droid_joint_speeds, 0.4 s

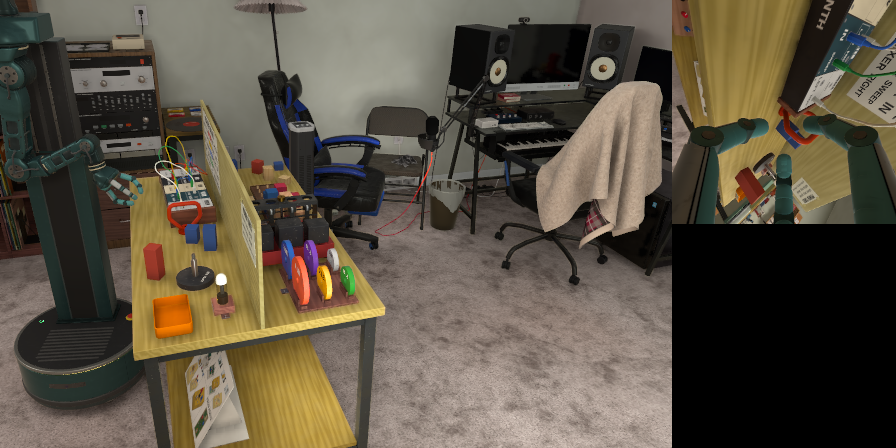R joints -87 -15 132 -4 -104 6, 122 334 932, 17 78 -60, 7 60 80, 46, tips 0 -28 151, 28 16 152, -28 16 152. Torso joints 744. Base. Camera 2096 829 1792, -89 12 -45, 12 99 3

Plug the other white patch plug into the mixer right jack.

[0.18, -0.33, 0.23, 0.04, 0.12, -0.16, 0.60, 0.000, -0.009, 0.001, 0.000, 0.000, 0.000, 0.000, 0.000, 0.000, 0.000, 0.000, 0.000, 0.000]
